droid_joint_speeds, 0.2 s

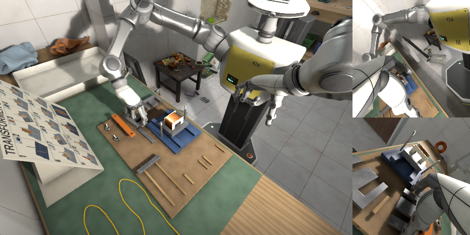R joints 106 66 -125 89 -17 48 77, 625 -199 33, 14 2 -99, -18 98 0, 100, tips 9 -7 134, 26 109 136, 7 109 136, -11 44 71. L joints 110 89 -70 126 149 -69 -35, 414 190 244, 0 -1 -100, 14 99 -1, 103, tips 9 9 133, 26 -111 135, 7 -111 135, -11 -44 71. Torso joints 563. Base. Camera 844 303 602, -46 -49 -74, -75 66 3

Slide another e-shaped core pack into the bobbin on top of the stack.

[-0.01, -0.08, -0.02, -0.11, 0.07, 0.03, -0.05, 0.03, 0.000, 0.000, 0.000, 0.000, 0.000, 0.000, 0.000, 0.000, 0.000, 0.000, 0.000, 0.000, 0.00, 0.00, 0.00, 0.00, 0.00, 0.00, 0.00, 0.00, 0.000, 0.000, 0.000, 0.000, 0.000, 0.000, 0.000, 0.000, 0.000, 0.000, 0.000, 0.000, 0.000, 0.000, 0.000, 0.00]
